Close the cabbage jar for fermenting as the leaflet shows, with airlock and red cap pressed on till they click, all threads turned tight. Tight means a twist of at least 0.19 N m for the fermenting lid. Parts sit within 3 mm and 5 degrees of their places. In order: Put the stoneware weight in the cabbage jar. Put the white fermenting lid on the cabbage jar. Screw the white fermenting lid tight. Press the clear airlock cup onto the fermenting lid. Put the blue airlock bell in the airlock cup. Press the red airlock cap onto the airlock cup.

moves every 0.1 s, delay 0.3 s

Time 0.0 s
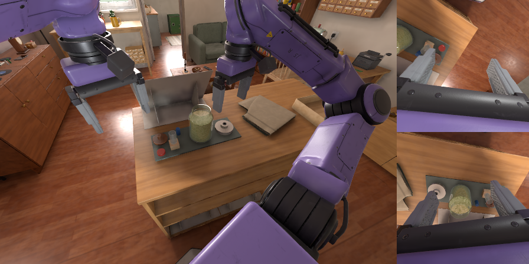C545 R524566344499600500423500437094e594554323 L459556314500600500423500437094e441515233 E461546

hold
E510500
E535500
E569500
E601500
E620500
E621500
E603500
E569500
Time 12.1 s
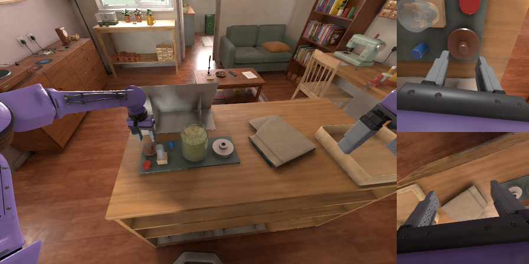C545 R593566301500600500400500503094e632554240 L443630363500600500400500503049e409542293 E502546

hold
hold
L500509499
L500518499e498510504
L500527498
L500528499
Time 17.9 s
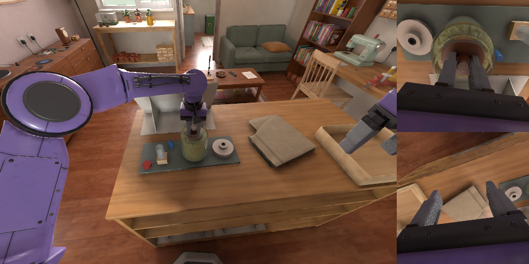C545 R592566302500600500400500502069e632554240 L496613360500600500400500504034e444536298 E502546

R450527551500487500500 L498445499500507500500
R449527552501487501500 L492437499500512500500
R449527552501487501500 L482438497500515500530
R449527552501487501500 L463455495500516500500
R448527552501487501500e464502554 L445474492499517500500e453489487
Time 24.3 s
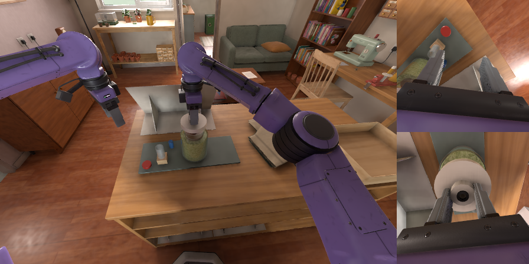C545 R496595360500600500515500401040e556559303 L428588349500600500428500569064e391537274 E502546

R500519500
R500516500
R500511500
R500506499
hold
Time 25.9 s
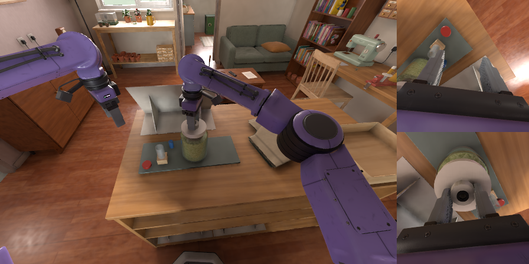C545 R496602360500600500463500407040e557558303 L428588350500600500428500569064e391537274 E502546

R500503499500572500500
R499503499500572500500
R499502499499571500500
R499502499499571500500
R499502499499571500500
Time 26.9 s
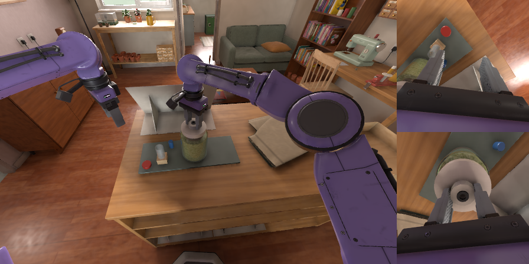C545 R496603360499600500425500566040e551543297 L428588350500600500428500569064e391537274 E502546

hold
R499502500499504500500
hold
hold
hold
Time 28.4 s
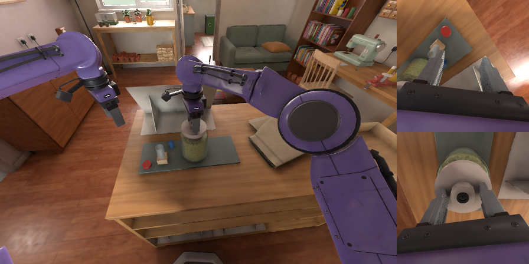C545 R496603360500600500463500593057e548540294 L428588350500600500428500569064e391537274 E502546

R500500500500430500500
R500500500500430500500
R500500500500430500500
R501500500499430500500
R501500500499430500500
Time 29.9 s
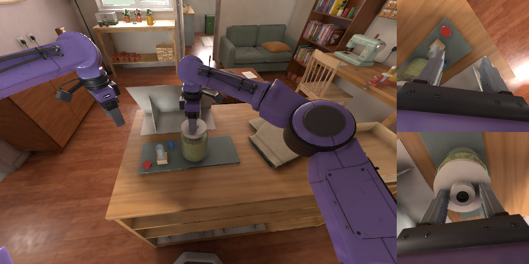C545 R496603360499600500506500400057e556551301 L428588349500600500428500569064e391537274 E502546

R500500500500430500500
R500500500500441500460
R500500500500462500460
R500500499500481500460
R500500500500494501490
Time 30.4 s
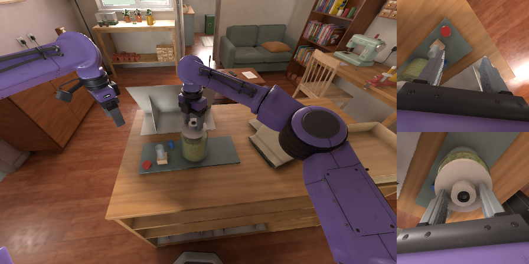C545 R496603360500600500585500447057e557555302 L428588349500600500428500569064e391537274 E502546

R499501500500499500490
R499502500500500500490
hold
hold
R499503500
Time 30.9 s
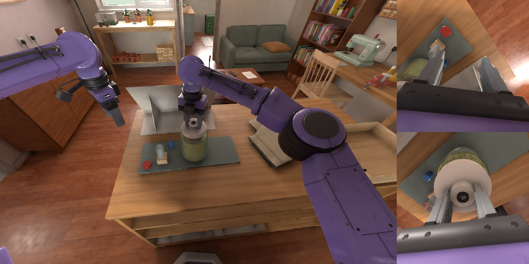C545 R496603360500600500595500469041e557557303 L428588350500600500428500569064e391537274 E502546

hold
R499503500500511500500
R499503500500531500500
R499503500500551500500
R499503500500563500500
R499502500500568500500
R499502500500569500500
R499503500500569500500
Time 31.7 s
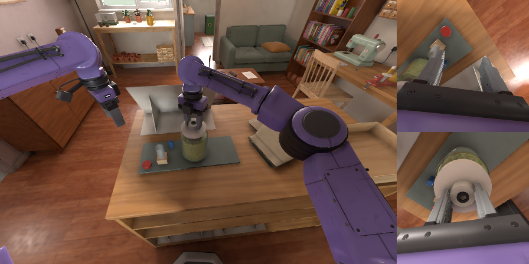C545 R496604360500600500585500448041e557555302 L428588350500600500428500569064e391537274 E502546

R499503500500569499500
R499503500500570499500
R499503500500570499500
R500503500500570499500
R500503500500569500500
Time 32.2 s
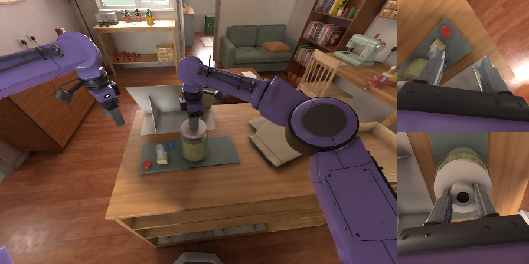C545 R496604360499600500511500401041e554548300 L428588350500600500428500569064e391537274 E502546

R500503500500569500500
R500504500500570499500
R499503500500570499500
R499503500500570499500
R499503499500569499500
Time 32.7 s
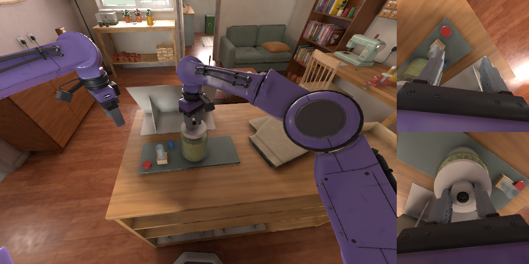C545 R496604360500600500427500432041e550542296 L428588350500600500428500569064e391537274 E502546

R499503499500569500500
R499503499500570499500
R499503499500570499500
R499503500500559499500
R499503500500539500500
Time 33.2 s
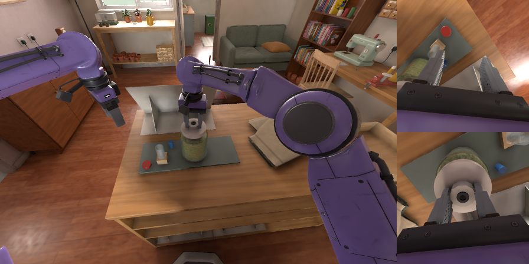C545 R496604360500600500402500518041e545538292 L428588350500600500428500569064e391537274 E502546

hold
hold
R499502500
hold
R499502500500501500516
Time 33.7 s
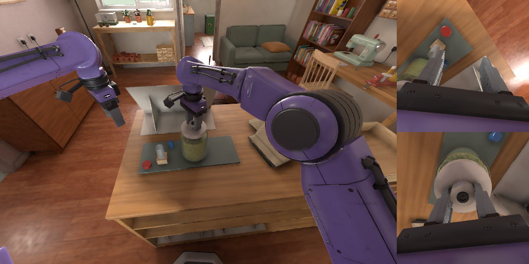C545 R496604360500600500436500577041e540537290 L428588350500600500428500569064e391537274 E502546

hold
R500501500
hold
R501500500500498500500
R501500500500485500500
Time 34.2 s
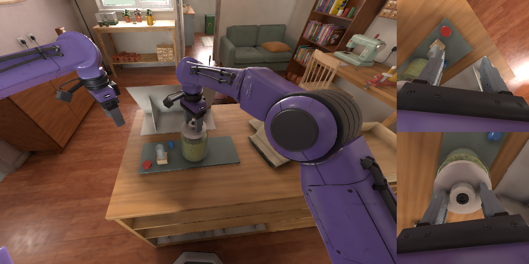C545 R496605360500600500438500578057e540537289 L428588349500600500428500569064e391537274 E502546

R500500500500471500500
R500500500500460500500
R500500499500457500460
R501500500500467500460
R500500500500481500460
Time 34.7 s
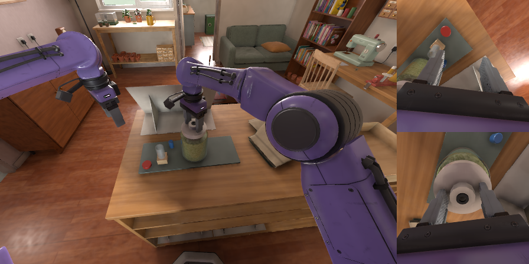C545 R496605360500600500429500570057e541537290 L428588349500600500428500569064e391537274 E502546

R500500500500492500490
R500501501500498500490
R500502500500500500490
R500504500
R500505500
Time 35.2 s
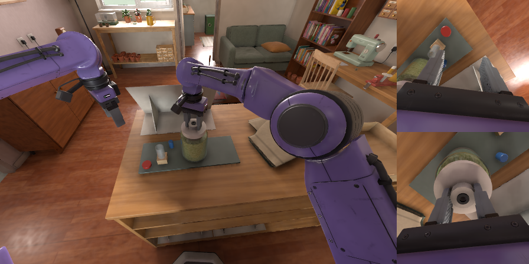C545 R496605360500600500407500537039e543537291 L428588350500600500428500569064e391537274 E502546

hold
R500504501
R500504501500503500500
R500504501500518500500
R500504501500535500500
R500503500500550500500
R500503500500556500500
R500503500500554500500e491499497
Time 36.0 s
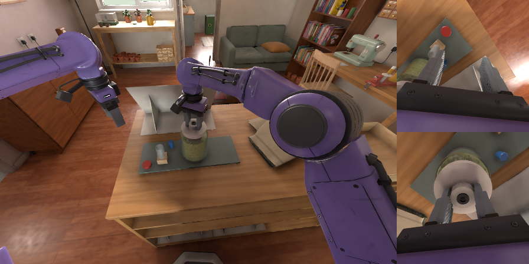C545 R496605360500600500410500544039e543537291 L428588350500600500428500569064e391537274 E502546

R500503500500550500500
R500504500500541500500e498502501
R500503500499532500500
R500503500499520500500
hold
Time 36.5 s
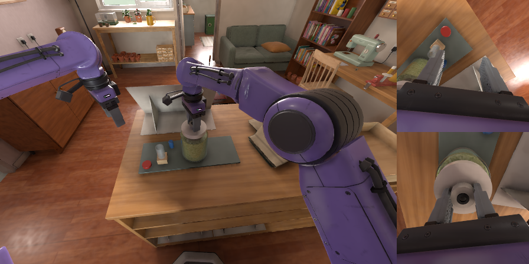C545 R496605360500600500459500591039e539536289 L428588350500600500428500569064e391537274 E502546

hold
hold
hold
R500503500500502500500
R500503500500507500500
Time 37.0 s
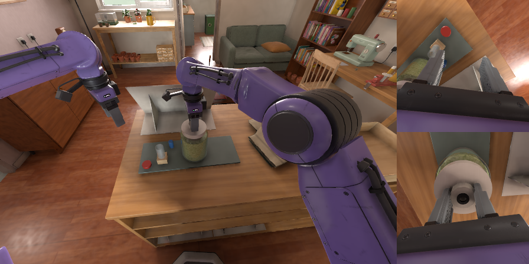C545 R496605360500600500480500598039e539536289 L428588350500600500428500569064e391537274 E502546

R500504500499513500500e501501502
R500504500499518500500
R500504500499520500500
R500503500499515500500e501502501
hold
R500503500499505500500
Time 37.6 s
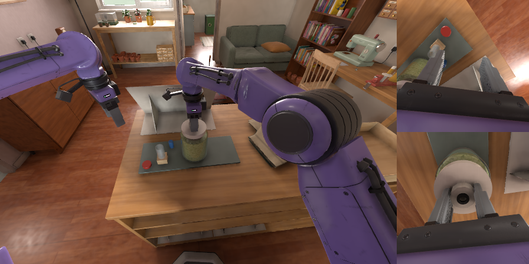C545 R496605360500600500489500599039e539537289 L428588350500600500428500569064e391537274 E502546

hold
hold
hold
R500500501500500500500
hold
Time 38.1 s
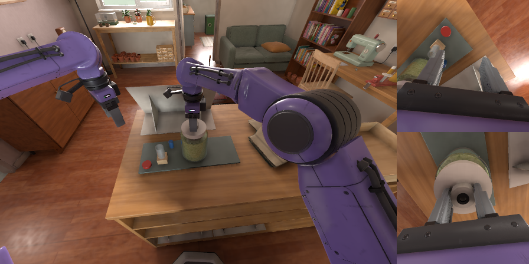C545 R496605360500600500501500600039e539537289 L428588350500600500428500569064e391537274 E502546

hold
hold
R500500500
hold
hold
hold
R500500500500500500521
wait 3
R500498500 L503501500500500500497
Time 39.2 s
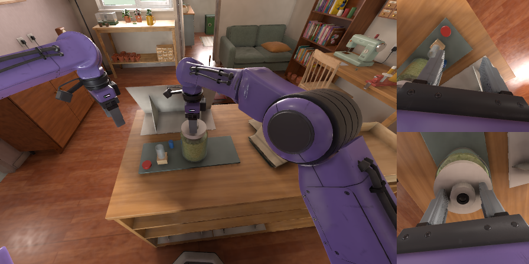C545 R496605360500600500501500600060e539536289 L428588349500600500428500569064e391537274 E502546

R500490500499501500500e503501501 L513506499
R500479499e506499502 L526513499
R502463499e507496500 L541522498
R507452498 L552530498
R522454496 L557536498
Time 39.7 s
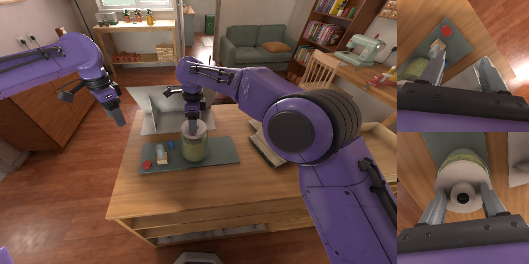C545 R496603360500600500502500600060e539536289 L430589349500600500428500569061e392537274 E502546

R538464491500500500504 L556541498
R554479488500499500500 L551546498e522507525
R563490486 L543549498e519511524
R567498485 L531546498e513513520
R567501484499499499500 L518540499e508512515
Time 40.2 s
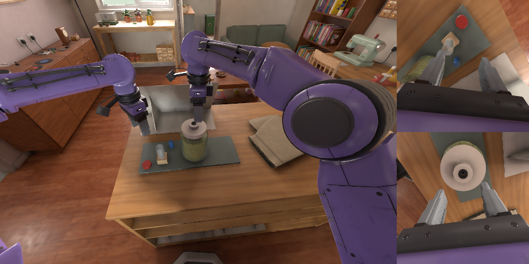C545 R503588358500600500502500600064e544531287 L450601349500600500428500569061e399536281 E502546

R567502484 L508526500
R567502484499499499500e547484479
R568502484500499500500 L501505499
R569502484500499500500
R567502484
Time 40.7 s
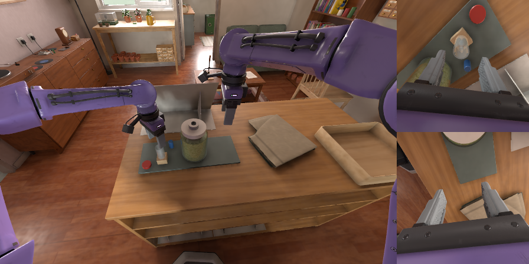C545 R529587353500600500501500600064e561519278 L459617349500600500428500569061e404540289 E502546

R563502486499499500500e538497480
R554502488499499499500e533500483
R542501490
R527501493500499499500
hold
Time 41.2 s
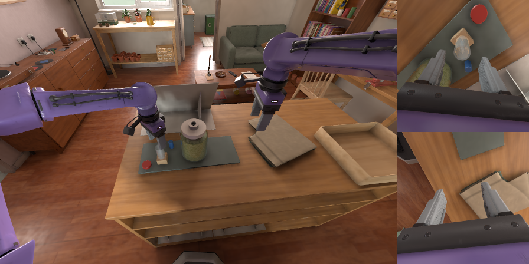C545 R554588347499600500499500600064e579515270 L460618349500600500428500569061e404541289 E502546

hold
hold
hold
L500502500
L500512499
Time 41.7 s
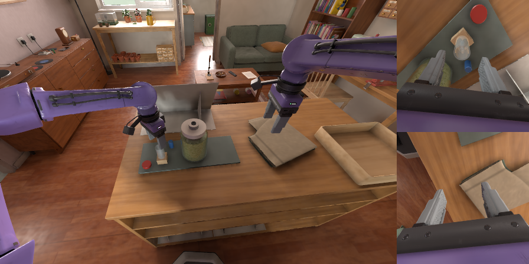C545 R563588345500600500498500600064e586515266 L460617349500600500428500569061e404541289 E502546

L500524498
L500534498
L500537499
L500532499e501514509
L500523499
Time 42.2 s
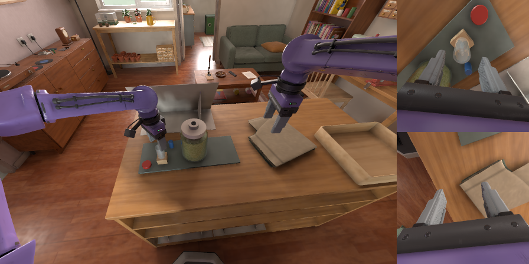C545 R563588345500600500498500600064e586515266 L459622348500600500428500569061e404541290 E502546

L500513499500500500500
hold
L500502500
L500500500500500500460
L500500500500500500460
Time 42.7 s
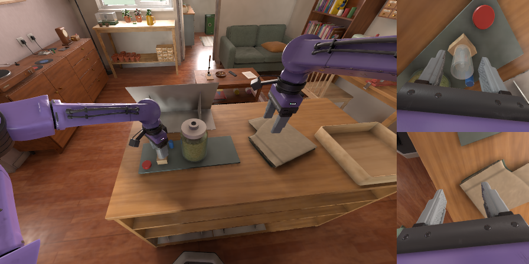C545 R563588345500600500498500600064e586515266 L460632348500600500428500569061e405546293 E502546

L500500500500500500460
L500500500500500500467
hold
hold
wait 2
L500492500
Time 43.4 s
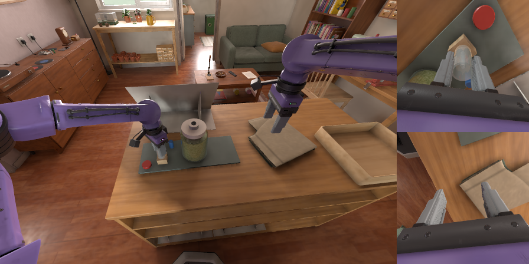C545 R563588345500600500498500600064e586515266 L460632348500600500428500569033e405546293 E502546

L500483500
L500469500
L500458500e498485490
L500447500e499482488
L501440500e500480486
R500500500 L504435501e505478487
L507434502e511477489
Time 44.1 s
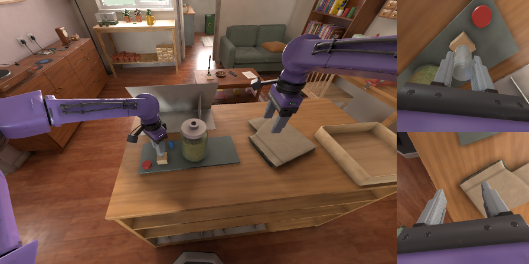C545 R563588345500600500498500600064e586515266 L460625348500600500428500569033e404543291 E502546

L514435504e518477493
L522438506e526478498
L532444509e535481504
L542452513
L551464516
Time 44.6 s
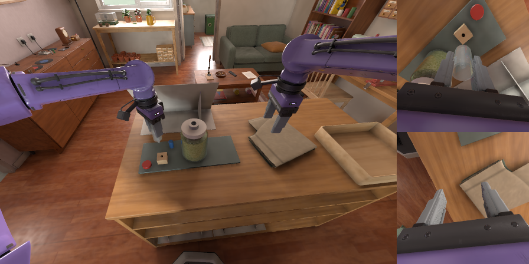C545 R563588345500600500498500600064e586515266 L461600349500600500428500569033e406534286 E502546

L558476518
L560488518
L557497517
L548503514e545513516
L538505511
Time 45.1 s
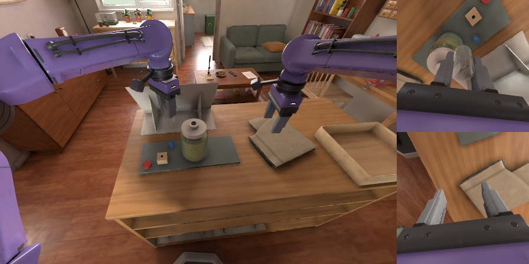C545 R563588345501600500498500600064e586515266 L477582354500600499428500569033e424529290 E502546

L524504507
L512503504
hold
hold
hold
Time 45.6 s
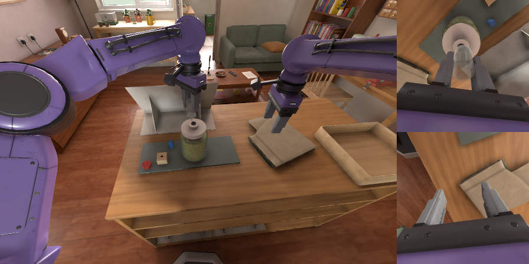C545 R563588345500600500498500600064e585515266 L495582359500600499428500569033e441533295 E502546

L499505500
L499510500
L499512500
L499511500
hold
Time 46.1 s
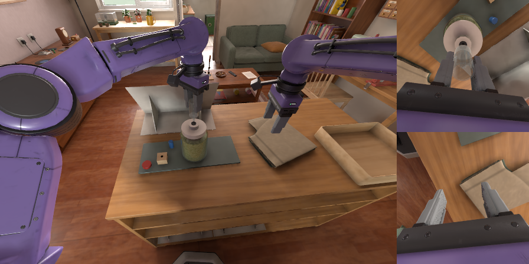C545 R563588345500600500498500600064e586515266 L496583360500600500428500569033e442533296 E502546

L500504499
hold
L500501500
hold
hold
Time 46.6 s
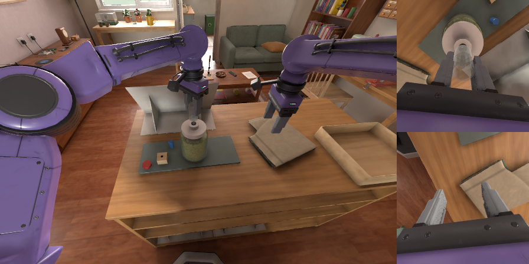C545 R563588345500600500498500600064e586515266 L496586360500600500428500569033e441534296 E502546

L500506500
L500512500
L500517500
L500517500
L500515500
L500511500
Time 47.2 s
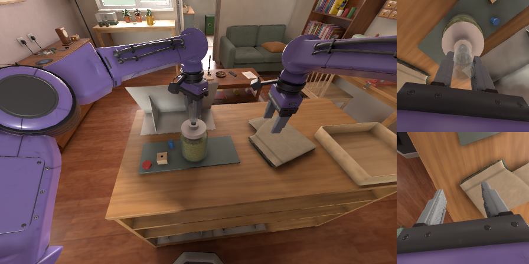C545 R563588345500600500498500600064e586515266 L496589360500600500428500569033e441534297 E502546

L500509500
L500511501
L500511501
hold
hold
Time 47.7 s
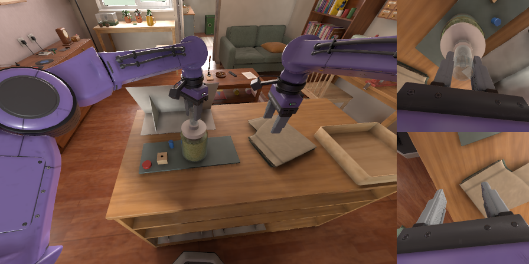C545 R563588345500600500498500600064e586516267 L496592360500600501428500569033e441535298 E502546

L500506501
L500502501
L500500501
L500499501
hold
hold
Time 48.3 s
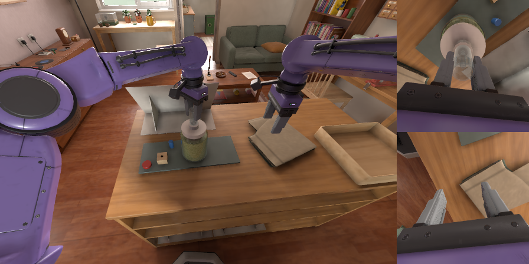C545 R563588345500600500498500600064e586515267 L496592360500600500428500569033e441535297 E502546

hold
L500499500500500500520
hold
L500499500
hold
L500493500
L500482500e502499499
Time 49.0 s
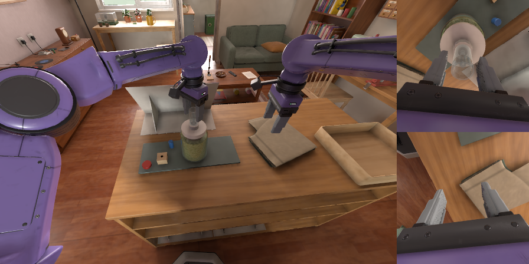C545 R563588345500600500498500600064e586515266 L496592360500600500428500569053e441535297 E502546

L494469502500502500500
L483460505500504500500
L467467509500507500500
L450485514500508500500
L441509517500509500496
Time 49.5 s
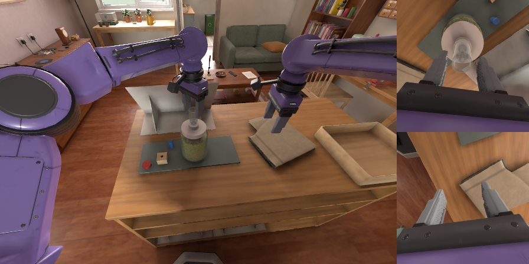C545 R563588345500600500498500600064e585515266 L495586360500600500428500570053e441534296 E502546

L440532518500510500500e457515505
L448549515500510500500e459520507
L460561512500511501500e464526509
L472568508500510501500e472528510
L483573504500510501500
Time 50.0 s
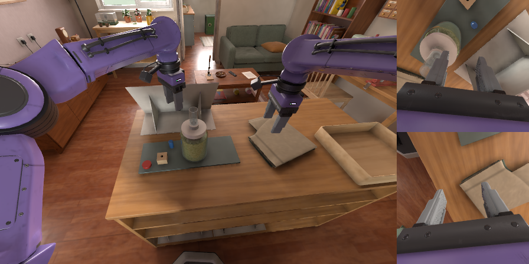C545 R563588345500600500498500600064e586515266 L476585366501600500437500578049e431534296 E502546

L490574502500510500500
L495574501500511500500
L498567500500511500500e493529510
L500557500500511500500
L500541499501508500500
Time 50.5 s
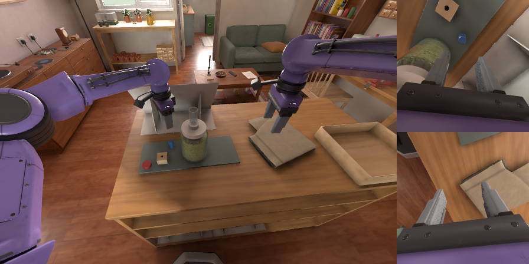C545 R563588345500600500498500600064e586515266 L467612368500600500448500586049e420545300 E502546

L500524500501505500500
hold
hold
hold
hold
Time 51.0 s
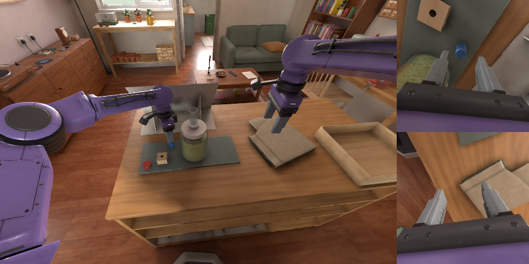C545 R563588345500600500498500600064e586515266 L466631368500600500459500591049e419554303 E502546

L501512499
L502522498
L503526497
L502521498
L501513499
hold
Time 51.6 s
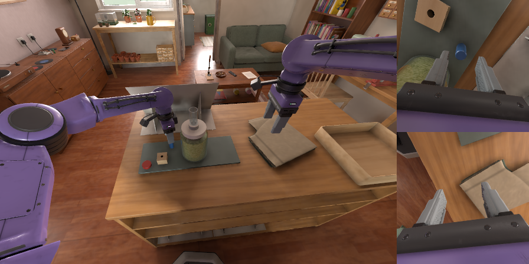C545 R563588345500600500498500600064e586515266 L467634368500600500459500591049e419555304 E502546

hold
L500500500500500499460
L500500500500500499460
L500500500500500500471
hold
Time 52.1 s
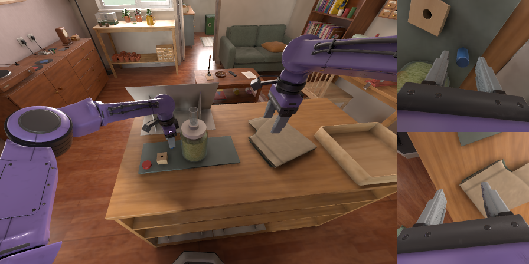C545 R563588345500600500498500600064e586515266 L467639368500600500459500591049e420558304 E502546

hold
hold
hold
hold
L500492500
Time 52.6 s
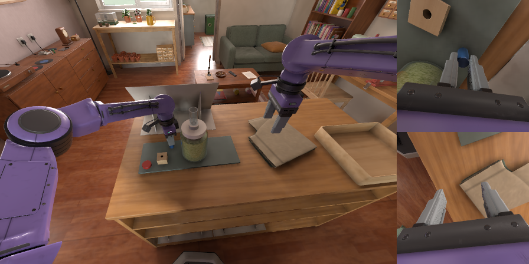C545 R563588345500600500498500600064e586515266 L467640368500600500459500591021e419558304 E502546

L500483500e497496498
L500469500
L500457499
L500446499
L500438500
L500434500e502475490
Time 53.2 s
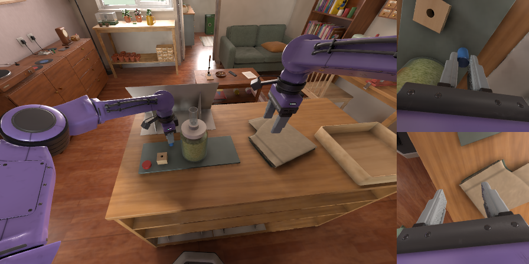C545 R563588345500600500498500600064e586515266 L467634368500600500459500591021e419556304 E502546

L500432500e504476490
L500431500e506477491
L501431499e510477491
L504431498
L508432497
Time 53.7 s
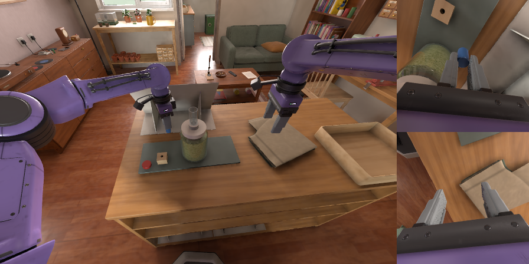C545 R563588345500600500498500600064e586515266 L467609368500600500459500591021e419546300 E502546

L516434496
L524438493
L536447490
L546458487e539489498
L553474485
